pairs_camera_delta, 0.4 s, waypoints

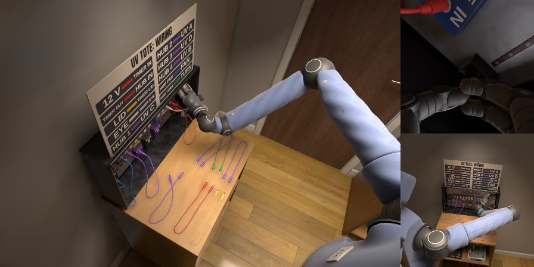R -91 -241 1251, -46 -76 47, -50 -22 -84, 0, tips 0 -10 159, 15 -1 158, -15 3 158. Base. Camera 1132, 7 -61 -79

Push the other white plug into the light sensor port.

position x=-3 y=-1 z=+0 rotation rx=-0.2 ry=+0.1 rz=-0.2 grip=+17 thumb thumb_x=+0 thumb_y=-12 thumb_z=+0 index index_x=+0 index_y=+19 index_z=+2 middle middle_x=+0 middle_y=+17 middle_z=+2 | base forward=+0 left=+0 turn_left=+0.1
